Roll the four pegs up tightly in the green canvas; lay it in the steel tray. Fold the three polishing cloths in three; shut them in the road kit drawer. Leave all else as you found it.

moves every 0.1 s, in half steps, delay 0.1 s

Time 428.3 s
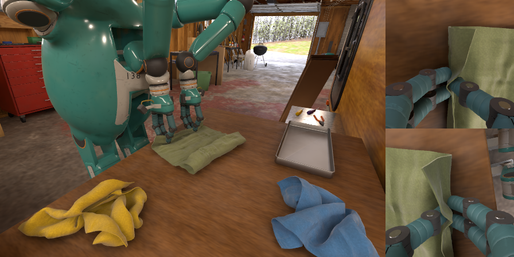C524 R480577405514599492426515566000t500492647i512506649m488505648e476455372 L502578431514599492574484434000t500508647i512494648m488495648e540470466

Rt500523487i500480490m500484491 Lt500472483i500523487m500521488
Rt500532480i500473484m500477486 Lt500469480i500526485m500524486
hold
hold
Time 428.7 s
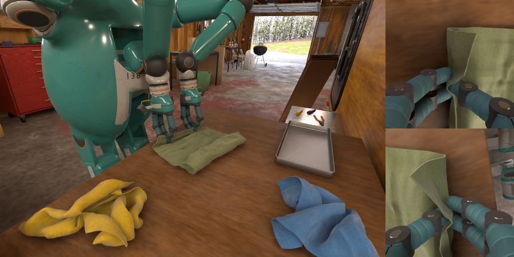C524 R480577405514599492426515566000t500494646i512504648m488503647e476455372 L501578431514599491574484434000t500507646i512495647m488496647e540470466

Rt500529481
hold
R503490498499502503500 L503490501
R504480495500502504500 L503478498501500502500
R506468494502500503500 L505468497503500505500e492460510
R506464494503500505500 L506464494504502507500e490452511
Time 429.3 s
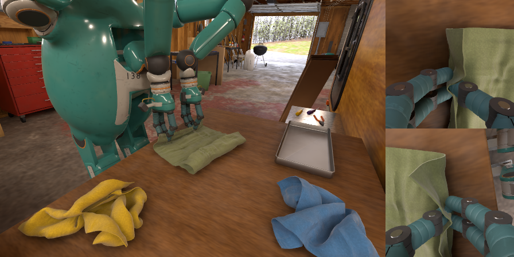C524 R481576405512599492427514566000t500495646i512504648m488503647e475452373 L502577431514599492574484434000t500507646i512496647m488496647e540468467

R509464492503500505500 L509462492503500505500e491454512
R509466492503500505500i500475485 L510466494503500505500
R511466491502500503500 L510466494503500505500
R511468491502500503500 L511466491502500503500
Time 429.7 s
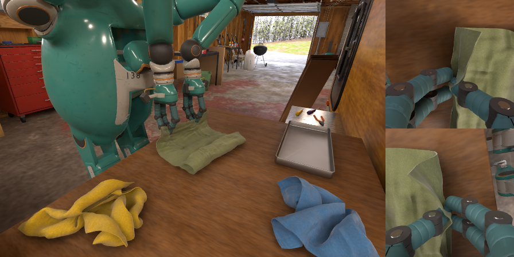C524 R482568404509599494426510567000t500495646i512504648m488503647e470444372 L503569430509599494574489434000t500507646i512496647m488496647e538458469

R511470491503500505500 L511468488502500503500
R511470488 L513470487502500503500
R513472487502500503500 L514470489502500503500
R514472489502500503500 L514470489502500503500e490474511
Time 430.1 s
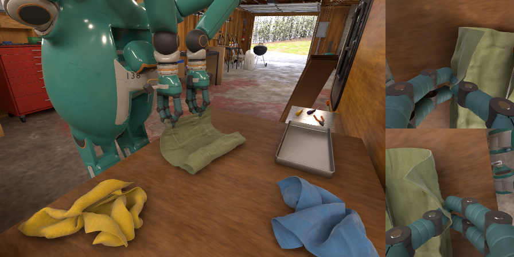C524 R485560401506600496426507567000t500495646i512503648m488503647e466438368 L506561428506600496574493433000t500507646i512496647m488497647e537452473

R515474486502500503500 L515472486504500502500e493480507
R517476485502500503500 L517474485504500502500e496486509
R518476484503500505500 L518476484503500505500e499492510
R520476483501500506500 L520476483503500505500
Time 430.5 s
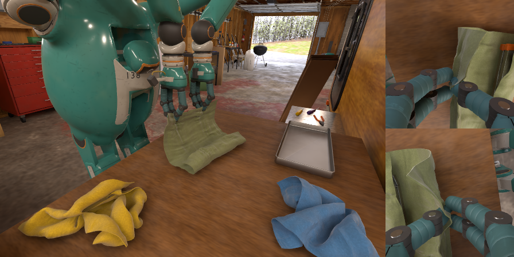C524 R488554399503600498426504567000t500495646i512503647m488503647e462437361 L509555425504600498574496433000t500506646i512496647m488497647e535448475

R520478483 L520478483502500503500
R519480481501500502500 L522478482501500502500
R521480480 L522480482
R521482480 L522482482
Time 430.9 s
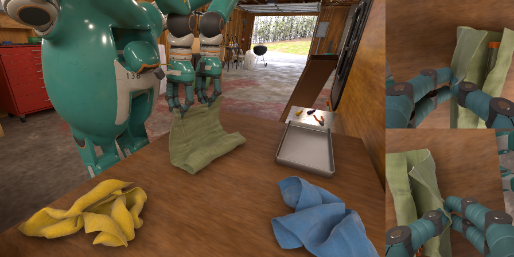C524 R492550395500600499426501567000t500495646i512503647m488503647e459438354 L513551421501600499574499433000t500506646i512496647m488497647e535447477

R522484482 L522482479
R523486481 L524484478
R524488478e494504490 L524486478
R524490478e496504493 L524488478
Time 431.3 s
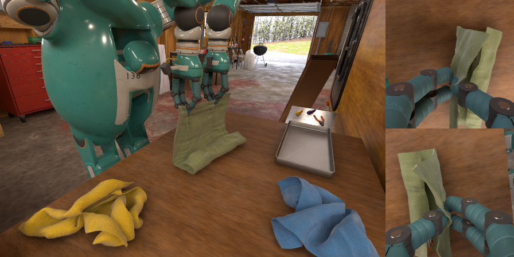C524 R497546391500600500426500567000t500495646i512503647m488503647e457439351 L518546417501600500574499433000t500506646i512496647m488497647e535447477

R527490476e497506492 L527490476
R526494474e500512488 L529496475
R526496477e501510490 L526494477
R521496480e500508493 L521494480
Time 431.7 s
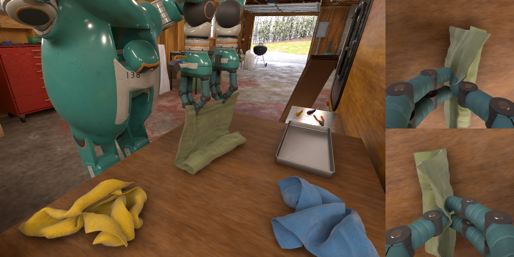C524 R502544386500600500426500567000t500495646i512503647m488503647e456441348 L523544412500600500574499433000t500506646i512496647m488497647e535448475

R511498488e500504496 L513498490
hold
L500500500
hold
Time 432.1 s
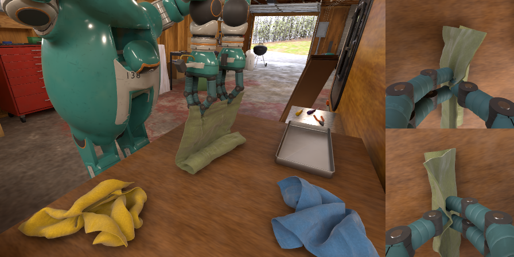C524 R505543383500600500426500567000t500495646i512503647m488503647e456442347 L527543409501600500574499433000t500506646i512496647m488497647e535449474

hold
hold
hold
hold
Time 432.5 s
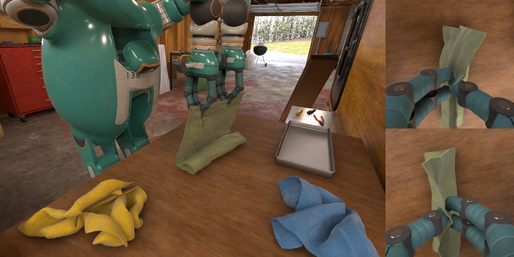C524 R505543383500600500426500567000t500495646i512503647m488503647e456442347 L527543409501600500574499433000t500506646i512496647m488497647e535449474

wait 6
R502496499 L502496499
R502492499 L503492498
R503488498 L505488497501500502500
R505488497501500502500 L505488497
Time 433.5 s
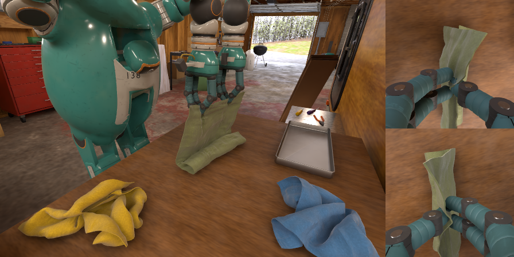C524 R506542383500600499426500567000t500495646i512503647m488503647e456441347 L527542408501600500574499433000t500506646i512496647m488497647e535449474

R505490497 L504490495
R502492499 L502492496
R500494500 L502496499
hold
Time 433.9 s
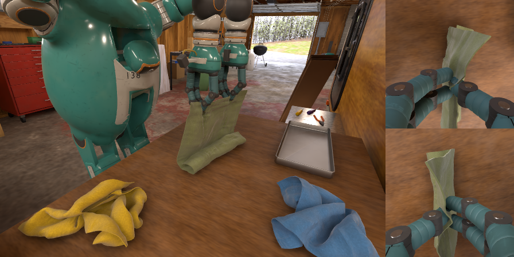C524 R506540382499600500426499567000t500495646i512503647m488503647e455441347 L528540408500600500574500433000t500506646i512496647m488497647e535449474

hold
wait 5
R502498499 L500498500
R502496499 L500496500
R500494500 L502492499
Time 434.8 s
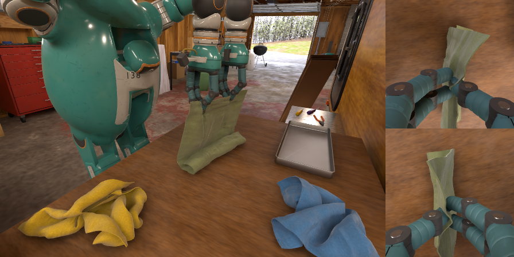C524 R506539382499600500426499567000t500495646i512503647m488503647e455441347 L528540408500600500574500433000t500506646i512496647m488497647e535449474

R499492498 L502492499
R499492498 L500492500
R502494499 L500494500
hold
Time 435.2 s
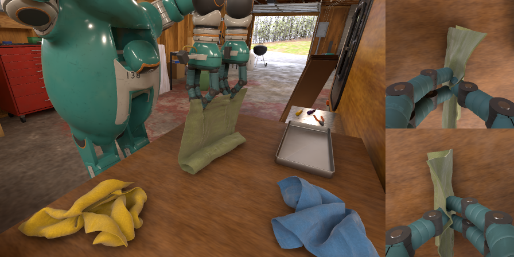C524 R506538382499600500426499567000t500495646i512503647m488503647e454441346 L528539407500600500574500433000t500506646i512496647m488497647e535448474

hold
hold
hold
hold
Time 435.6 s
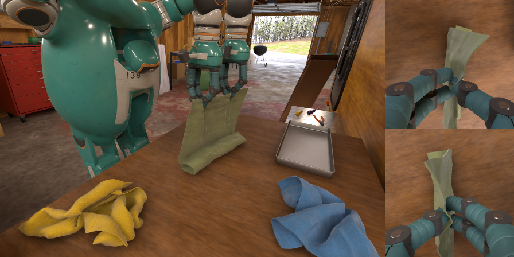C524 R507538382499600500426499567000t500495646i512503647m488503647e454441346 L528538407500600500574500433000t500506646i512496647m488497647e535448474

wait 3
R506500494 L506502494
R511502488 L513502487
R517504482501500497500 L519504481
R522506479e506508499 L522504479499500498500
